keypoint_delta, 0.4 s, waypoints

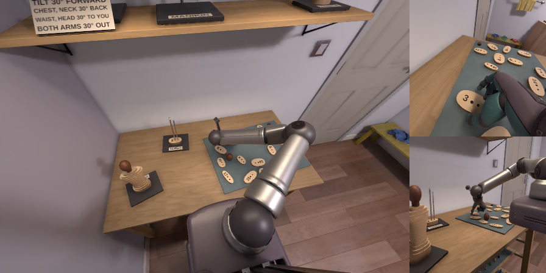R 148 769 585, -8 89 45, 98 0 18, 40, tips 15 9 125, 15 84 126, 6 43 75, -10 40 66, -21 39 59. Base. Camera 806, 0 79 62, 100 0 0

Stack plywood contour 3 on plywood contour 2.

R499513501524501505476501497t500509500i500489500m500500498r500500500l500501499 B500500500
